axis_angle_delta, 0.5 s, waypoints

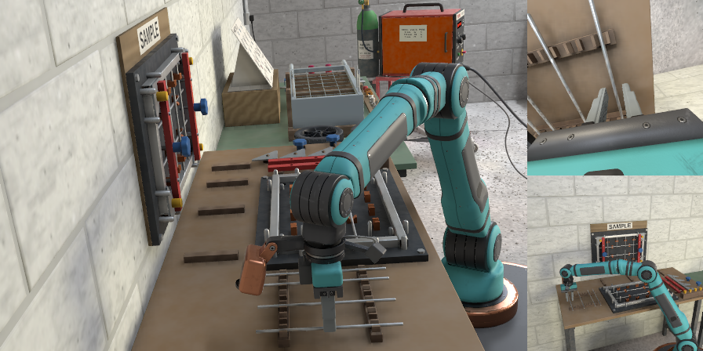R 436 763 41, 0 0 -100, -9 100 0, 26. Camera 380 1728 663, 14 -93 -34, -99 -12 -8

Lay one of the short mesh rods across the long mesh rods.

position: 0.0 0.0 -1.3
